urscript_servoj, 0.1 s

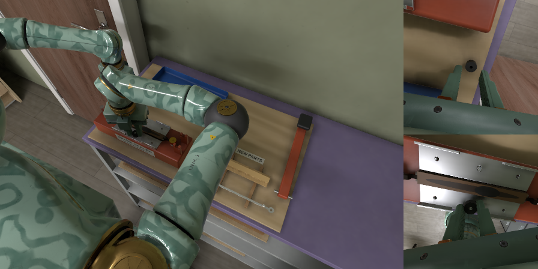R joints 98 6 -95 102 -123 103 40, 379 41 94, -1 -1 -100, 41 -91 1, 21. L joints 103 36 -109 91 120 -88 79, 525 198 57, -1 0 -100, 1 100 0, 30. Torso joints 314. Base. Camera 101 -322 739, 48 23 -85, 44 -90 1
servoj([1.7073, 0.1012, -1.6647, 1.7804, -2.1452, 1.7979, 0.6910]) # right
rq_move(207) # right
servoj([1.7933, 0.6294, -1.9086, 1.5833, 2.0895, -1.5294, 1.3732]) # left
rq_move(186) # left
set_torso([0.314])
set_base([0.000, 0.000, 0.0000])

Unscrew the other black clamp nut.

servoj([1.7646, 0.0978, -1.7192, 1.7852, -2.0720, 1.7113, 0.2199]) # right
rq_move(255) # right
servoj([1.7925, 0.6291, -1.9082, 1.5811, 2.0899, -1.5293, 1.3713]) # left
set_base([0.000, 0.000, 0.0002])
